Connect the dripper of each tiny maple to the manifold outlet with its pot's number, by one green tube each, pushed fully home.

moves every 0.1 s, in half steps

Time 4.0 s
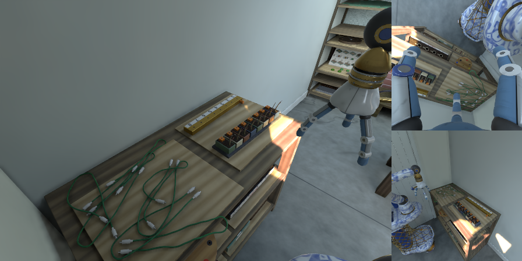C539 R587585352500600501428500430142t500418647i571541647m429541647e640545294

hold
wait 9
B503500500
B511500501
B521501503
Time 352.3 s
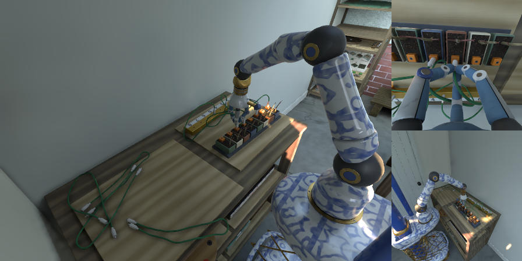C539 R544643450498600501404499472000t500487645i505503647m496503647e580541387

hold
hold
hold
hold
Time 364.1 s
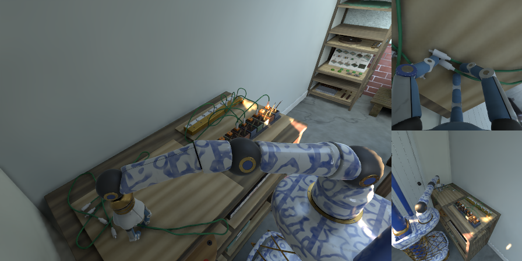C539 R450663334504600506591499458035t500453648i513508647m486508647e527593344

R502502502500492500500t500501497
R502502506500486500500t500501497
R502500506500488500500t500501499
R502500504500492500500t500500501
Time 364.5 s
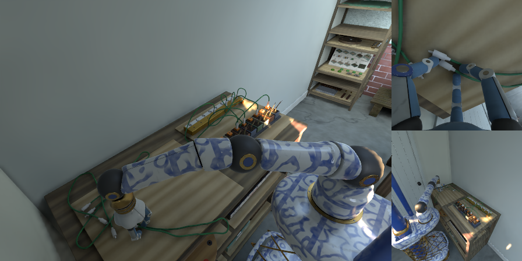C539 R450663335503600506593499464034t500454644i511508646m486508647e528591345

Rt500500503
R500500500t500500505
Rt500500505
hold
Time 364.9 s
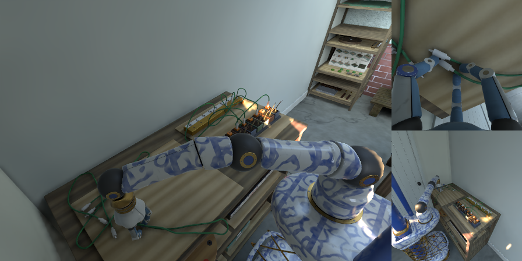C539 R450663335503600506594500466035t500453649i512508647m486508647e528590345

Rt500501500
Rt500502496i501500500
Rt500502493
Rt500500492
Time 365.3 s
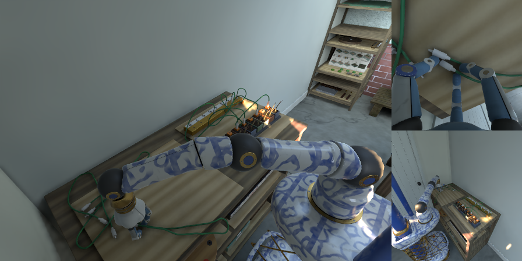C539 R450663335503600507594500466034t500454646i512508646m486508647e528590345

Rt500501492
Rt500500499
Rt500499504
Rt500499506i494497500m507496500
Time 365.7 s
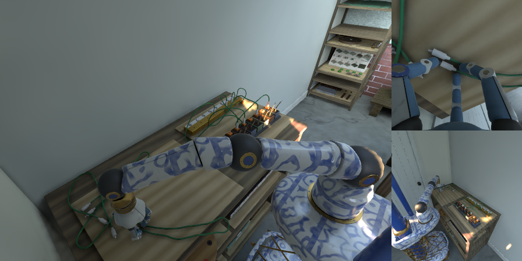C539 R450663335503600506594499466035t500454642i513507646m486508647e528591345

hold
Rt500500503
Rt500501502
Rt500502502
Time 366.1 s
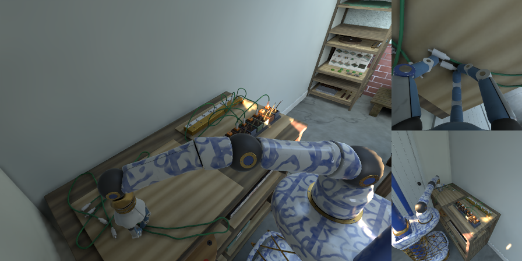C539 R450663335503600506594499466029t500452647i509505647m492505647e528590345

Rt500503501
Rt500504500
Rt500504498m501499499
Rt500504497
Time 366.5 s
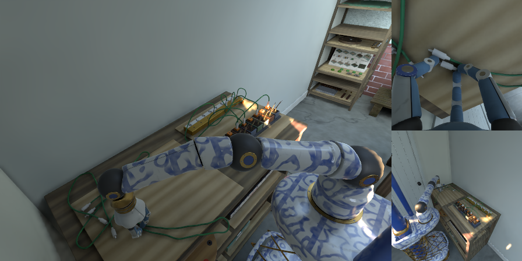C539 R450663335503600507594500466028t500453648i509506647m492505647e528590345

Rt500504496
Rt500503497
hold
Rt500499501
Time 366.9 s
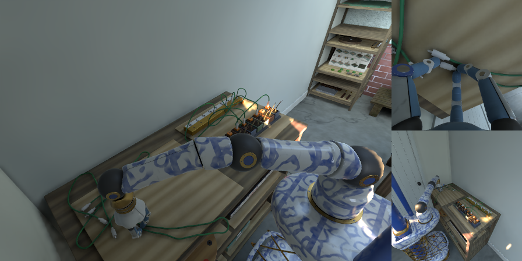C539 R450663335503600506594499466026t500456644i508505647m491505647e528590345

Rt500497504
Rt500495505
Rt500495505
hold
